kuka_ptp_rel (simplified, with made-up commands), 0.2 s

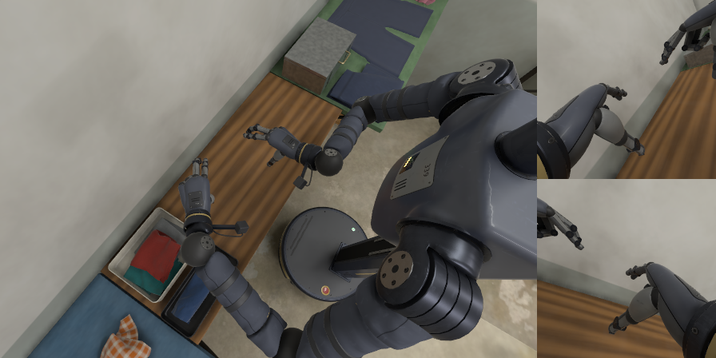R joints 33 16 -76 119 145 93 -95, 476 25 222, 60 13 -79, 80 -18 57, 96, tips 15 -12 123, 24 106 124, 6 106 126, -10 40 66, -22 39 59. L joints 10 38 -8 105 86 -48 -41, 546 198 223, 34 -46 -82, -58 58 -57, 96, tips 15 13 123, 24 -106 124, 6 -106 126, -10 -40 66, -21 -39 59. Torso joints 798. Base. Camera 299 345 876, 14 -35 -92, -85 -52 7

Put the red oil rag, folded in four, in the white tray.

END
